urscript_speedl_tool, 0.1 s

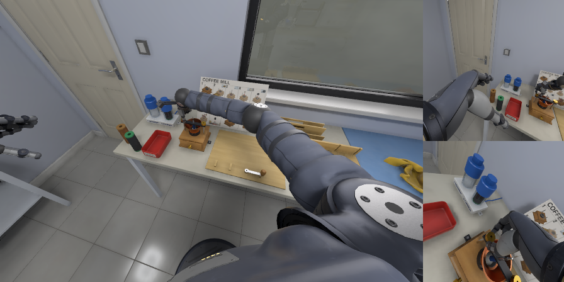R -156 514 613, 0 100 0, -26 0 96, 10, tips 15 30 124, 15 65 125, 6 45 63, -10 42 56, -22 41 51. L -470 271 251, 53 65 54, 50 28 -82, 96, tips 15 12 123, 21 -106 124, 4 -106 125, -13 -107 122, -28 -104 102. Base. Head -24 49. Camera 672, 0 75 66, 100 0 0

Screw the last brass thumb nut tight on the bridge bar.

speedl(in_tool([0.000, 0.000, 0.000, 0.00, 0.00, 0.00]), a=5) # right
rq_move(214) # right
set_thumb([-0.010, -0.021, 0.000]) # right
set_index([0.010, 0.020, 0.000]) # right
set_middle([0.000, 0.000, 0.011]) # right
set_ring([0.000, 0.000, 0.011]) # right
set_little([0.000, 0.000, 0.000]) # right
speedl(in_tool([0.000, 0.000, 0.000, 0.00, 0.00, 0.00]), a=5) # left
rq_move(0) # left
set_thumb([0.000, 0.000, 0.000]) # left
set_index([0.000, 0.000, 0.000]) # left
set_middle([0.000, 0.000, 0.000]) # left
set_ring([0.000, 0.000, 0.000]) # left
set_little([0.000, 0.000, 0.000]) # left
set_base([0.000, 0.000, 0.00])
set_head([0.00, 0.00])
